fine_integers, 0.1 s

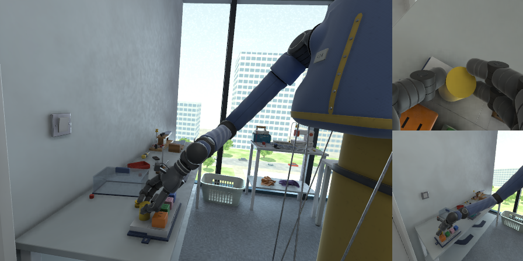R 762 -55 91, 65 -6 -76, 14 -97 20, 26, tips 0 -24 176, 15 19 176, -15 28 178. Base. Camera 700 582 464, -16 -98 -15, -99 15 7
76209,-5524,9065,27991,3059,10297,2575,0,-2439,17610,1517,1938,17649,-1517,2834,17836,0,0,0

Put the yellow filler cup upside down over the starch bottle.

76200,-5525,9038,28002,3064,10285,1083,0,-1941,17460,1517,1907,17650,-1517,1881,17587,0,-2,2
